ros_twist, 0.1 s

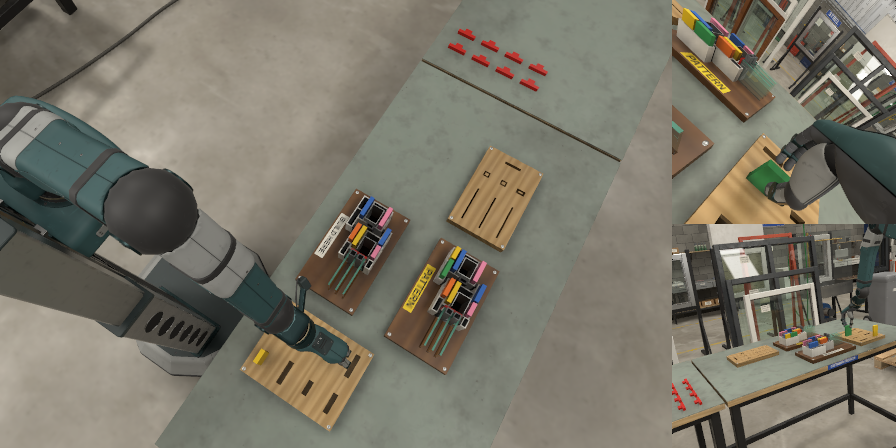R 75 -549 936, -1 0 -100, 1 -100 0, 28, tips 15 25 124, 21 69 126, 4 68 125. Base. Camera 12 -582 1960, 29 16 -94, 53 -85 2

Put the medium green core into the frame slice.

twist: {linear: {x: 0.000, y: 0.000, z: 0.000}, angular: {x: 0.00, y: 0.00, z: 0.00}}
gripper: {position: 0.022}
thumb: {thumb_x: -0.002, thumb_y: 0.042, thumb_z: 0.010}
index: {index_x: 0.000, index_y: -0.061, index_z: 0.000}
middle: {middle_x: 0.000, middle_y: -0.051, middle_z: 0.000}
cmd_vel: {linear: {x: 0.000, y: 0.000}, angular: {z: 0.00}}
